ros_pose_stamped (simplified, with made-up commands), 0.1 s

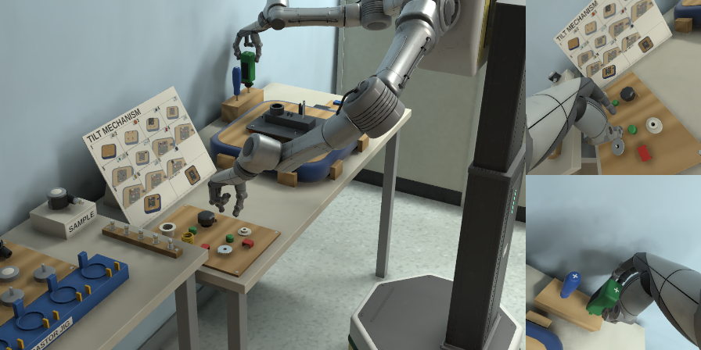R 855 -232 202, 2 2 -100, 100 -4 2, 52, tips 13 16 134, 26 85 135, 6 85 135, -11 43 71. L 447 574 100, 0 0 -100, -100 -1 0, 15, tips 15 -29 134, 16 -72 135, 7 -47 80, -11 -43 71. Base. Camera -458 1999 1116, 43 -77 -48, -87 -49 0
right_pose: {position: {x: 0.8549, y: -0.2317, z: 0.2015}, orientation: {x: 0.720, y: 0.694, z: 0.014, w: 0.003}}
right_gripper: {position: 0.0524}
right_thumb: {thumb_x: 0.0130, thumb_y: 0.0164, thumb_z: 0.1340}
right_index: {index_x: 0.0258, index_y: 0.0849, index_z: 0.1354}
right_middle: {middle_x: 0.0065, middle_y: 0.0850, middle_z: 0.1355}
right_ring: {ring_x: -0.0108, ring_y: 0.0434, ring_z: 0.0709}
left_pose: {position: {x: 0.4470, y: 0.5739, z: 0.0998}, orientation: {x: 0.709, y: -0.705, z: -0.001, w: 0.001}}
left_gripper: {position: 0.0146}
left_thumb: {thumb_x: 0.0150, thumb_y: -0.0288, thumb_z: 0.1338}
left_index: {index_x: 0.0163, index_y: -0.0721, index_z: 0.1352}
left_middle: {middle_x: 0.0068, middle_y: -0.0472, middle_z: 0.0804}
left_ring: {ring_x: -0.0106, ring_y: -0.0431, ring_z: 0.0714}
base: {forward: 0.0000, left: 0.0000, turn_left: 0.000}

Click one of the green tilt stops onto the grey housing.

right_pose: {position: {x: 0.8523, y: -0.2317, z: 0.2376}, orientation: {x: 0.719, y: 0.695, z: 0.013, w: 0.002}}
right_gripper: {position: 0.0516}
right_thumb: {thumb_x: 0.0130, thumb_y: 0.0170, thumb_z: 0.1345}
right_index: {index_x: 0.0259, index_y: 0.0847, index_z: 0.1354}
right_middle: {middle_x: 0.0064, middle_y: 0.0854, middle_z: 0.1355}
right_ring: {ring_x: -0.0108, ring_y: 0.0436, ring_z: 0.0706}
left_pose: {position: {x: 0.4469, y: 0.5739, z: 0.0998}, orientation: {x: 0.709, y: -0.705, z: -0.001, w: 0.001}}
left_gripper: {position: 0.0149}
left_thumb: {thumb_x: 0.0145, thumb_y: -0.0289, thumb_z: 0.1337}
left_index: {index_x: 0.0167, index_y: -0.0724, index_z: 0.1353}
left_middle: {middle_x: 0.0060, middle_y: -0.0473, middle_z: 0.0802}
left_ring: {ring_x: -0.0111, ring_y: -0.0431, ring_z: 0.0718}
base: {forward: 0.0000, left: -0.0002, turn_left: 0.000}
